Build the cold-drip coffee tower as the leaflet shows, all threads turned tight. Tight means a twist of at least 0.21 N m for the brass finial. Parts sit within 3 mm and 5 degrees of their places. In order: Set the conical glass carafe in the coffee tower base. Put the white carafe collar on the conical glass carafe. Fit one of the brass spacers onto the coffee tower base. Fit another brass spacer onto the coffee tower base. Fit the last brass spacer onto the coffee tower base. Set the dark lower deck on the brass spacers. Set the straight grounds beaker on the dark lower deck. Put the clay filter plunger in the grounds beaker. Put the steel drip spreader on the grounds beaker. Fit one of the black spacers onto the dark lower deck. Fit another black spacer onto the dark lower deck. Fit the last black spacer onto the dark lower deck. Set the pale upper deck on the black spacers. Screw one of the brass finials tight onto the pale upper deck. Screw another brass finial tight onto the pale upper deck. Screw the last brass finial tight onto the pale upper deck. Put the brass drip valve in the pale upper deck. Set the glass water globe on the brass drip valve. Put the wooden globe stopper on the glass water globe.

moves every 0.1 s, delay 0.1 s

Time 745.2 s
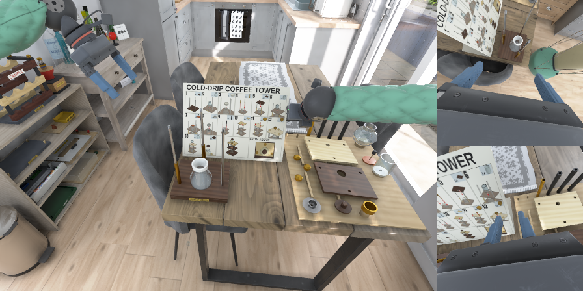C542 R571615414505571570600500493034e672544311 L435571391553585495491500400110e327554300

R541523526501505500500e500509500
R541523528501505500500e499508502
R539522529500505500500
R537523528500505500500
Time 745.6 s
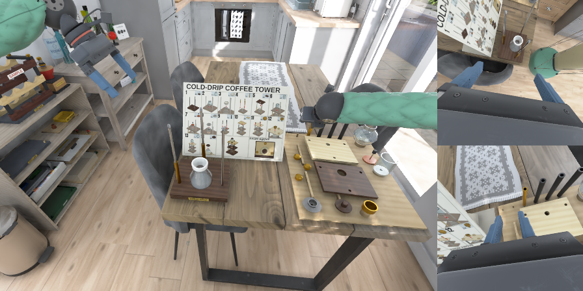C542 R589624426510571570599500486034e675547307 L435570391553585495491499400110e327553300

R534523527500504500500
R522518520
R511511514
R503505506
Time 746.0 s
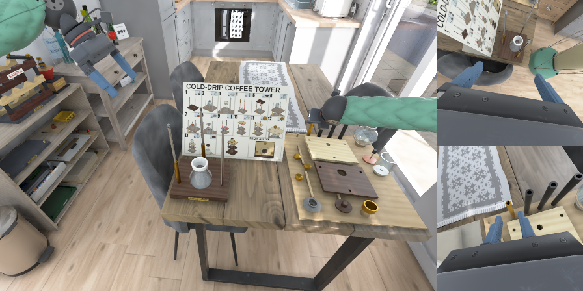C542 R602634437513571569598500481034e674551309 L435570391553585495491499400110e326553300

R500499501
hold
hold
hold
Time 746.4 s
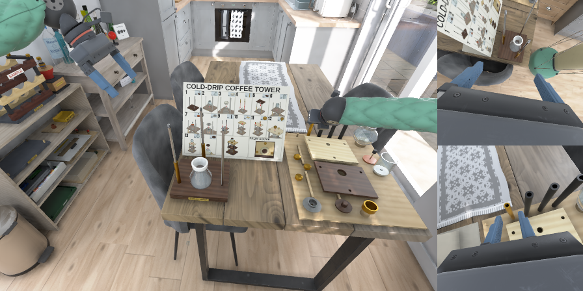C542 R602635438513571569598500482034e674552310 L435570391553585495491499400110e326553300

hold
hold
R498498499
R497498499e494497509
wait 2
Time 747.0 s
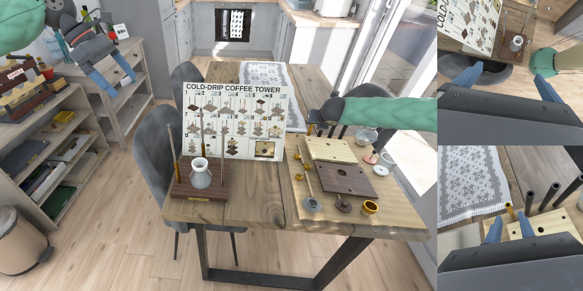C542 R602635438513571569598500482034e673551310 L435570391553585495491499400110e326553300

R500498499500501500500
hold
R499499500
R500501502
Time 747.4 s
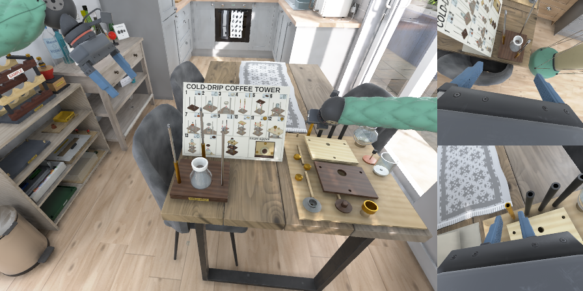C542 R602635438513571569598500481034e673551311 L435570391553585495491499400110e326553300

R500504505
R501508509
R501511512
R502512512
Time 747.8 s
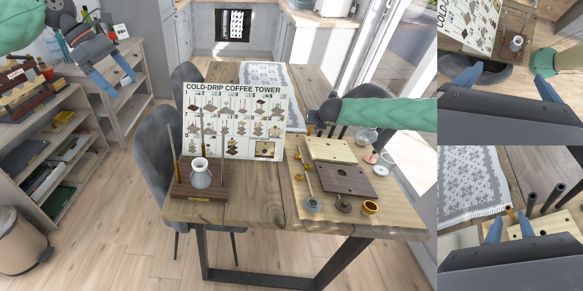C542 R602639443513571569598500481034e671552314 L435570391553585495491499400110e326553300

R502510510
R501505507
R500502503
hold
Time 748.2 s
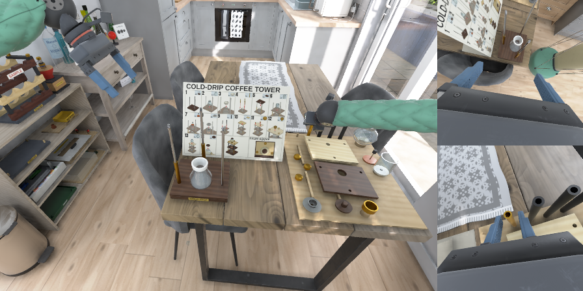C542 R603642446513571569598500481034e669553316 L435570391553585495491499400110e326553299

hold
R499499499500500499475
hold
R500498499500500500500
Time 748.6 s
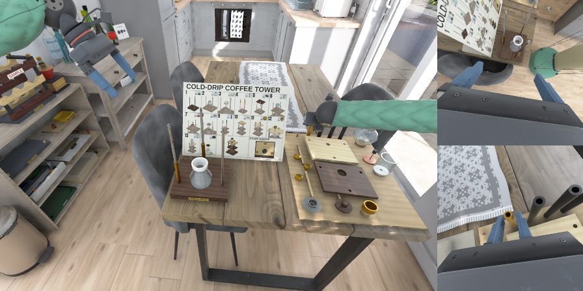C542 R603643446514571569598500481013e669554317 L435570391553585495491499400110e326553299

hold
hold
R499498499500500500495
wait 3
R499490499
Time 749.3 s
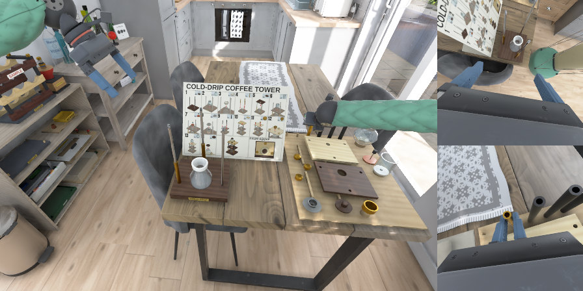C542 R603643446514571569598500481013e669554316 L435570391553585495491499400110e326553299

R499482498e497494504
R498475497e499490501
R496472496e499490501
R490474490e499492501
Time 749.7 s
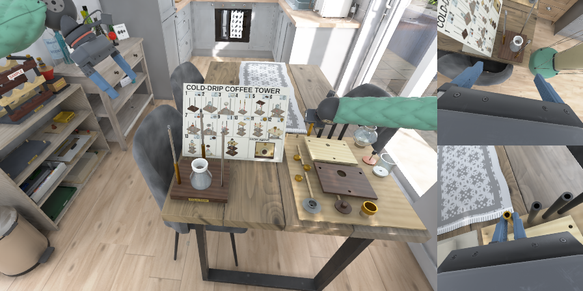C542 R603638446514571569598500481013e670552315 L435571391553585495491500400110e326553299

R482475484501499500500
R473477475
R466476469500498500500
R463474468e496492505
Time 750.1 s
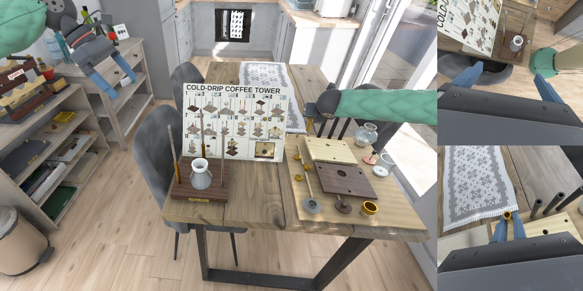C542 R596628439513570570598500482013e671549313 L435571391553585495491499400110e326554299

R462473469500498500500e494489508
R462471470e492489510
R462469471500499500500e490489512
R463468472500499500500e489489513
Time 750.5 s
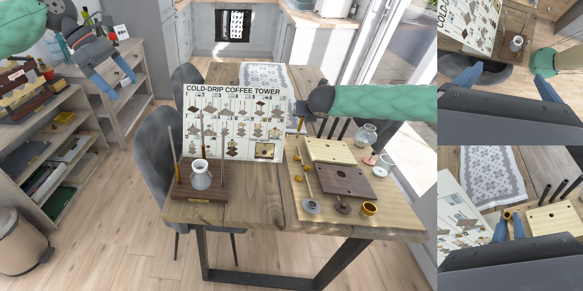C542 R580617426511570570599500484013e671545313 L435572391553585495491500400110e326554299

R463466473500498500500e489486513
R464467473
R464467473500499500500
R463467473500499500500
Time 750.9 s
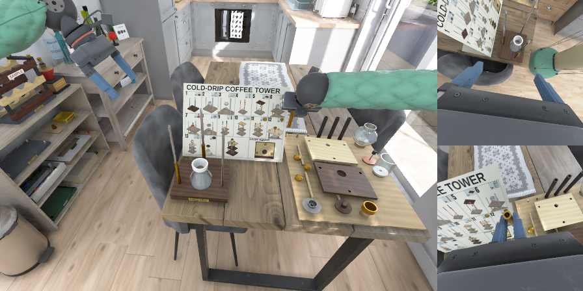C542 R562602413509570570599500487013e667538317 L435571391553585495491499400110e327554299

R462469474500498500500e480481520
R461470473
R461472473
R460474472500499500500e471482525
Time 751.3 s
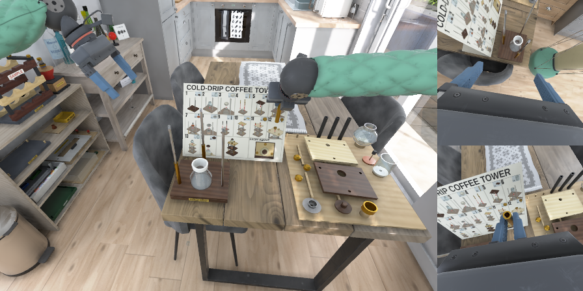C542 R546589401508570571599500488013e659530325 L435571391553585495491499400110e327554300

R459474471e469479525
R459477471500499500500e468479525
R458478471e463481527
R458479472500499500500e462481526
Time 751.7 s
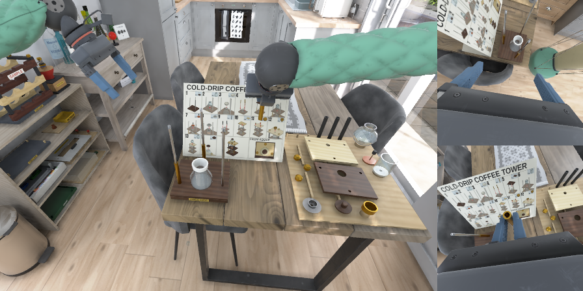C542 R530580391507570571599500490013e649522332 L435571391553585495491499400110e327554299

R458480471e459481525
R459483471500499500500e458483524
R461485472e459485522
R472492479e468491517
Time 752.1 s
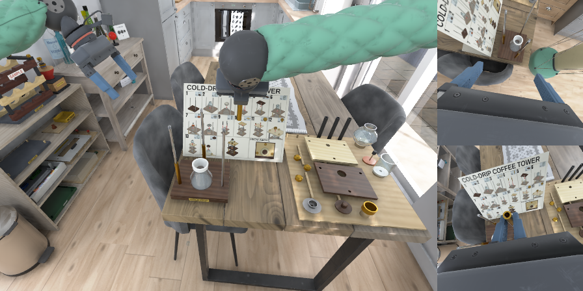C542 R510572377507570571600500491013e628511344 L435572391553585495491499400110e327554299

R484499487e480500512
R494504494e491504508
R500505498
R502503499
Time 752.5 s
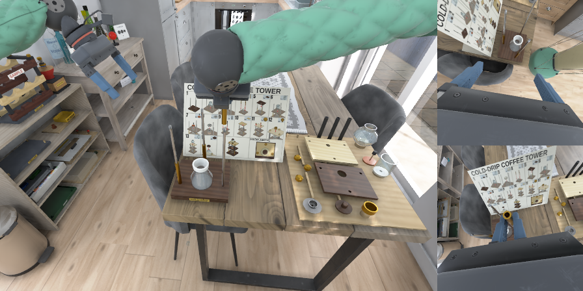C542 R504572373507570571600500491013e623510347 L435572391553585495491499400110e328554300

R501502499
hold
hold
hold
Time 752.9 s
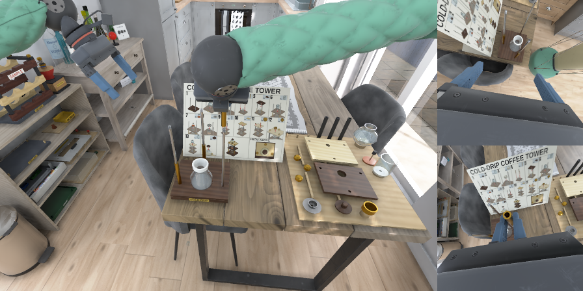C542 R503573373507570571600500491013e623511348 L435572391553585495491500400110e327554299

hold
hold
hold
hold
R503499498
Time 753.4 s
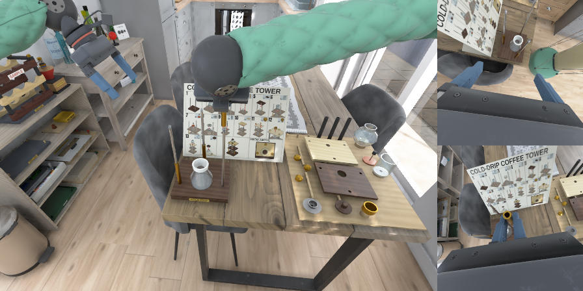C542 R504573373507570571600500491013e623511347 L435572391553585495491499400110e327554299

hold
hold
hold
hold
hold
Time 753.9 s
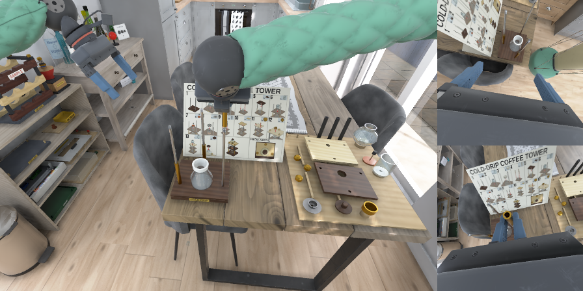C542 R504573373507570571600500491013e623511347 L435572391553585495491500400110e327554299

hold
R501500498499500500500
R501502498498500501500
R501504498
R501504499
R501504499
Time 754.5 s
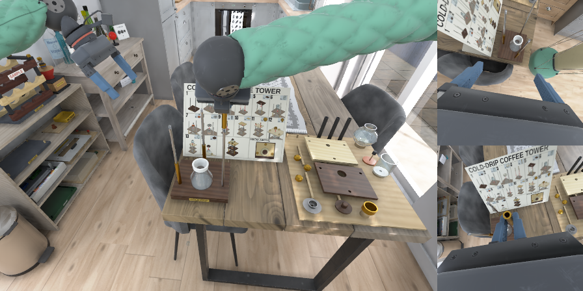C542 R504575372506572569600500491013e624512348 L435572391553585495491499400110e327554299

R501503499
R501502498
hold
hold
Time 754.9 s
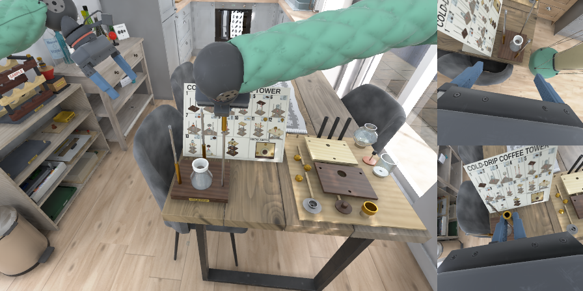C542 R504577372506572569600500491013e623513348 L435572391553585495491499400110e327554299

hold
R502504499
R502513499e498509504
R501525499e495515508
R501535499e494522511
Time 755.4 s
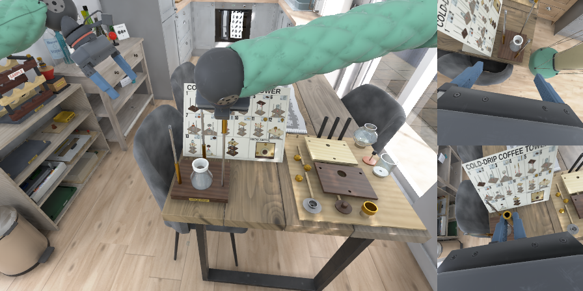C542 R504579372506572569600500491013e623514349 L435571391553585495491500400110e327554300

R501541499e493527512
R501542498e493529512
R501543499e493528511
R501543499e493530511
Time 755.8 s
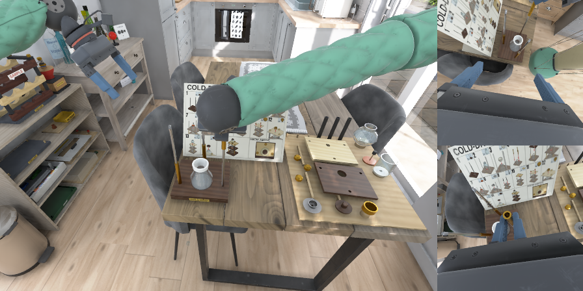C542 R504596372506572569600500491013e621524353 L435572391553585495491499400110e327554300

R501542499e493530510
R501543499e493530509
R501543499e492531508
R501543499e493530508
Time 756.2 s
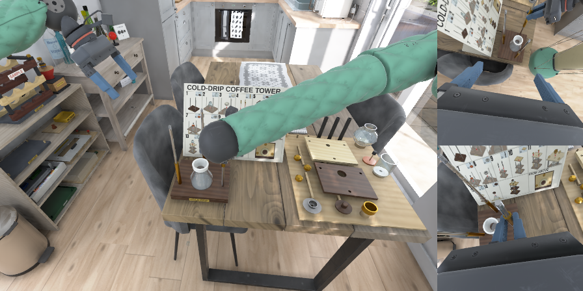C542 R504615372506572569600500491013e617535357 L435571391553585495491499400110e327554300

R501541499e493529507
R501539499e493527506
R501529499
R501517499
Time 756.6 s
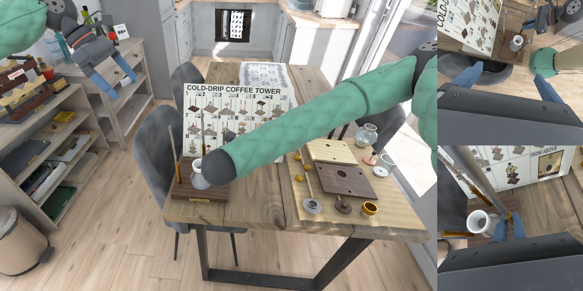C542 R504635372506572569600500491013e614548360 L435572391553585495491499400110e327554299

R501508498
R501502498500500500517
R501500499
hold
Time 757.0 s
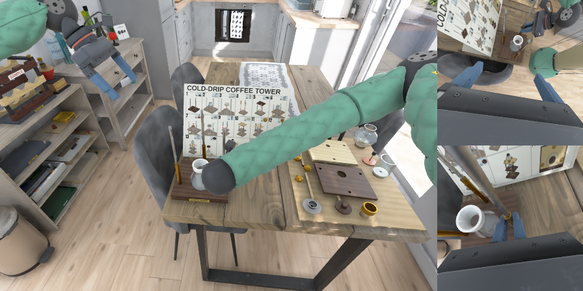C542 R504640372506572570600500491013e613552361 L435572391553585495491499400110e327554299

hold
hold
hold
hold
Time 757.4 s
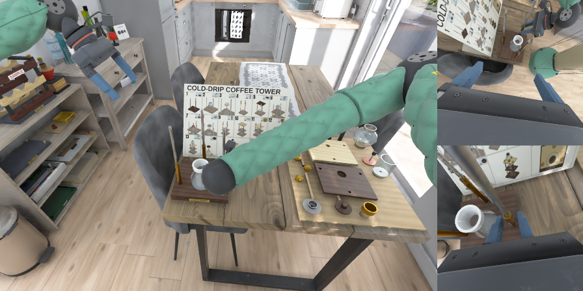C542 R504640372506572569600500491030e613552361 L435572391553585495491499400110e327554299

hold
R500493493
R500486486
R502477478e500488500
R506473475500500500512e503485498
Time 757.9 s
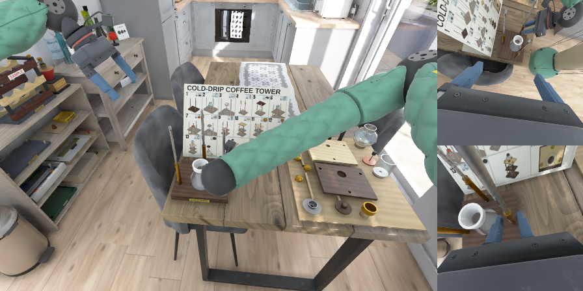C542 R504638369506572569600500491030e613551361 L435572391553585495491499400110e327554299

R515479479499504502500e514492494
R523488487497508504500
R530497494495512506500
R535504500493515507500e539512480
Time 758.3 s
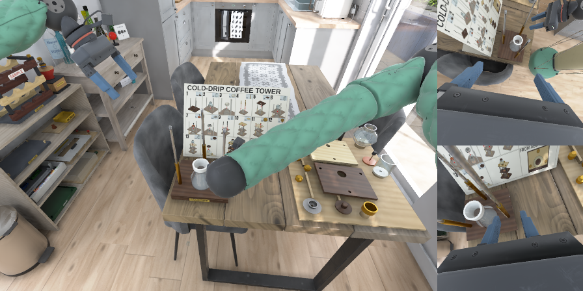C542 R510629361508573567599503486042e619547358 L435572391553585495491500400110e328554300

R538508504493516508500e543512476
R542510506494516508500e544510472
R545509506494516508500e549510467
R546508507493516508500e547509464
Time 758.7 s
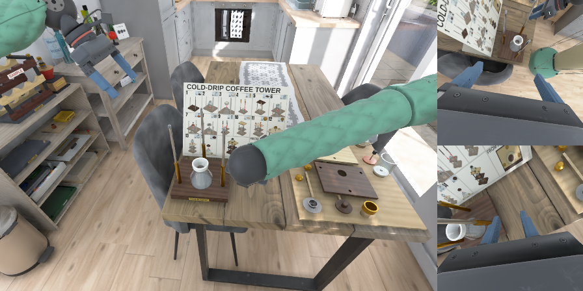C542 R525631363513581557592511463042e637550348 L435571391553585495491499400110e327553299

R546506507493516508500e545507462
R546504507493516508500e541505461
R545501506493516508500e539503460
R546500507493516508500e536502459
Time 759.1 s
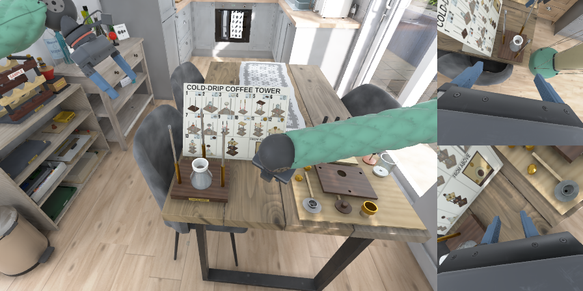C542 R544635366515588545579517441042e657553331 L435572391553585495491500400110e327554299

R547499507494516507500e535504458
R547498508494516507500e528503461
R546499510494516508500e525503462
R547501512493516508500e521502465
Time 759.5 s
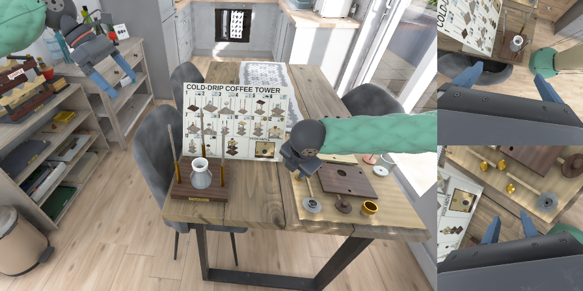C542 R564635370514594532560518422042e673554312 L435571391553585495491499400110e327554300

R546503513493516508500e518503469
R543504515494516508500e513504475
R542506516494516507500e508504482
R542507518493516507500e507504486
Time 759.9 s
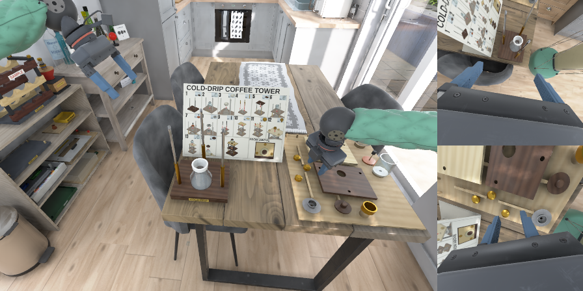C542 R586638377508598518534515407042e683556293 L435572391553585495491500400110e326554300

R540507519494515508500e504503492
R540508520494516508500e503502494
R537508518494516507500e500503499
R534509517494515507500e499503503
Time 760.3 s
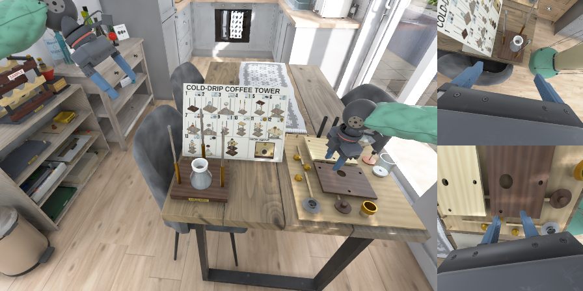C542 R602641385500600508513508401042e685556288 L435571391553585495491499400110e326554300

R530510516494513506500e497504506
R525510514496510505500e497503508
R516511509
R507511504500501500500
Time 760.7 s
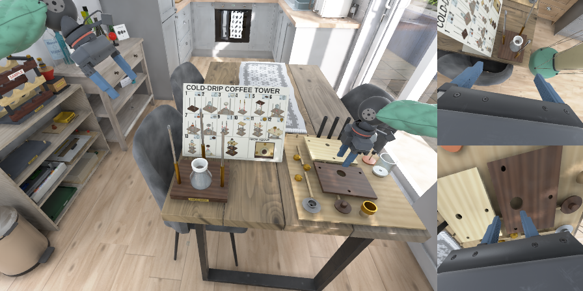C542 R616646392491600500492500400042e685557287 L435571391553585495491499400110e326554300

R502506501
hold
hold
hold
hold
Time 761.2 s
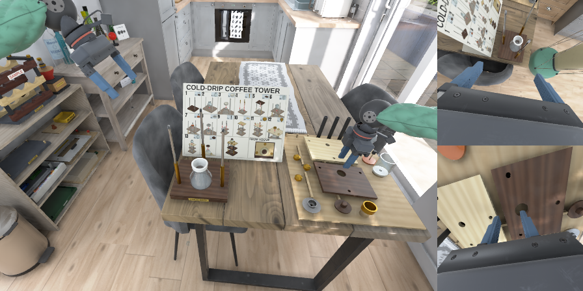C542 R618649393491600500491500400042e685558288 L435571391553585495491499400110e326554300

hold
hold
R497498499
hold
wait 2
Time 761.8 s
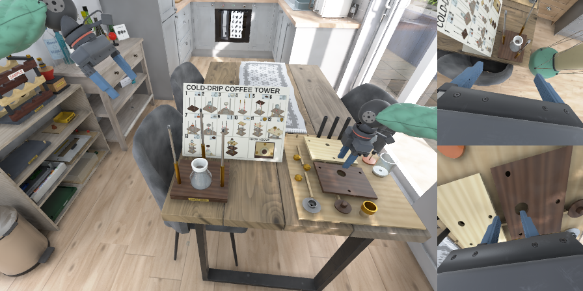C542 R617649393491600500491500400042e685558288 L435571391553585495491499400110e326554300

R499500499
R498504499
R496510500
R496515500
R496517499
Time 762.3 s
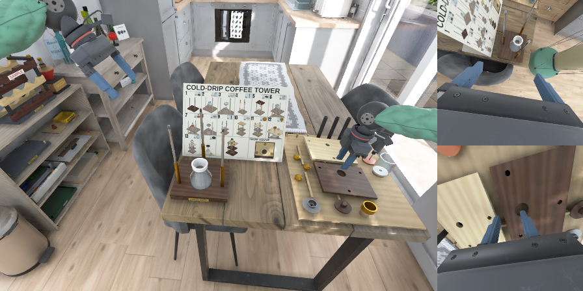C542 R617652394491600500491500400042e684559289 L435571391553585495491499400110e326554300

R497516499
R498511499
R499507499
R499502499
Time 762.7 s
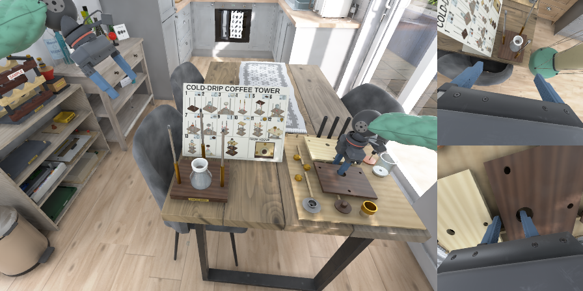C542 R616659394491600500491500400042e683561292 L435571391553585495491499400110e326554300

hold
R499498499500500500460
R499498499500500500460
R499498499500500500461
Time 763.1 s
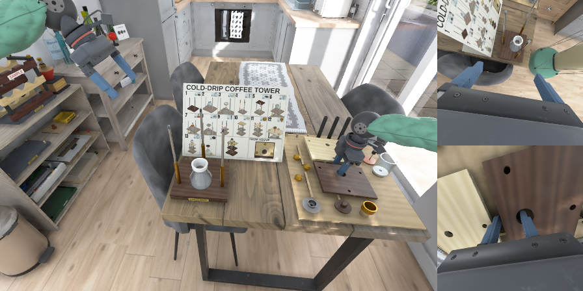C542 R616660394491600500491499400039e683561292 L435571391553585495491499400110e326554300

hold
hold
hold
R499490499
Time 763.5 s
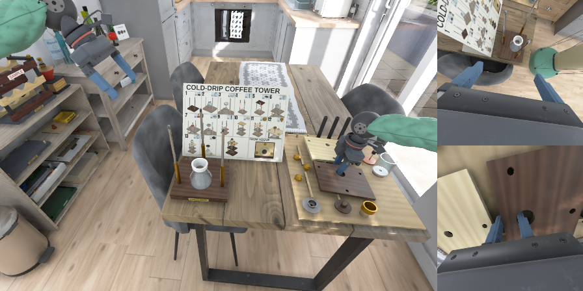C542 R615660394491600500491499400031e683561292 L435571391553585495491499400110e326554300

R497481498
R491474493500498500500e499493503
R484471488500495500500
R481472487501489500500
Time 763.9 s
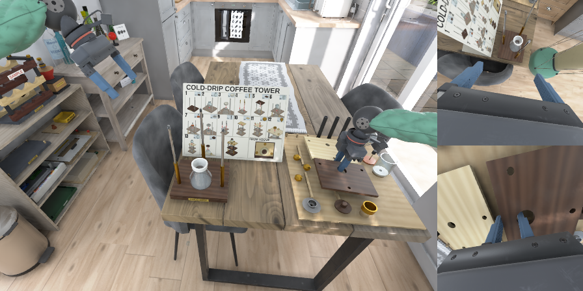C542 R613653392491600501494500400031e684559290 L435571391553585495491499400110e326554299

R481478487501484500500
R480480486500481500500
R478479484500481500500
R475478483500481500500
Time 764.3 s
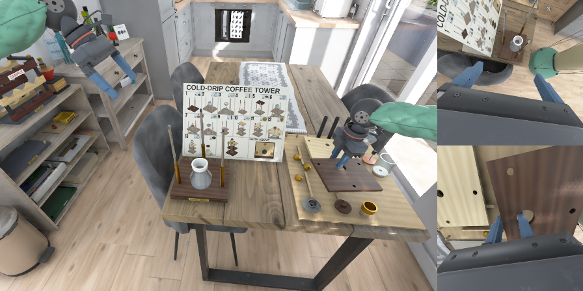C542 R605644386491600500518501402031e685557289 L435571391553585495491499400110e326554300

R473477482500481500500
R473477482501482500500
R473476482501482500500e495493511 Le504502505
R473477484500481500500e494491514
